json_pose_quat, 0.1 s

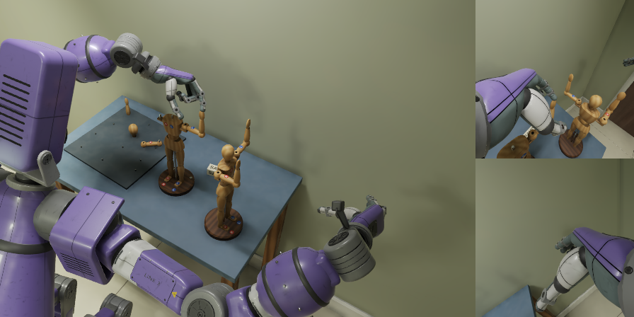R 310 -695 359, 67 47 -57, 57 -82 0, 96, tips 15 -12 123, 21 106 124, 4 106 125, -13 107 122. L 471 -248 365, -40 -52 -75, -77 64 -3, 30, tips 15 -16 125, 18 -79 126, 7 -44 75, -10 -40 66. Base. Camera -340 -616 1094, 68 19 -71, 33 -94 6
{"right": {"position": [0.310, -0.695, 0.359], "rotation": [0.138, -0.846, -0.264, -0.441], "gripper": 0.096, "thumb": [0.015, -0.012, 0.123], "index": [0.021, 0.106, 0.124], "middle": [0.004, 0.106, 0.125], "ring": [-0.013, 0.107, 0.122]}, "left": {"position": [0.471, -0.248, 0.365], "rotation": [0.312, 0.394, -0.850, 0.161], "gripper": 0.030, "thumb": [0.015, -0.016, 0.125], "index": [0.018, -0.079, 0.126], "middle": [0.007, -0.044, 0.075], "ring": [-0.010, -0.040, 0.066]}, "base": [0.000, 0.000, 0.000]}

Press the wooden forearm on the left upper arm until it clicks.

{"right": {"position": [0.311, -0.695, 0.359], "rotation": [0.139, -0.847, -0.264, -0.440]}, "left": {"position": [0.472, -0.248, 0.353], "rotation": [0.312, 0.399, -0.850, 0.145], "gripper": 0.029, "index": [0.015, -0.077, 0.126], "ring": [-0.010, -0.040, 0.065]}}
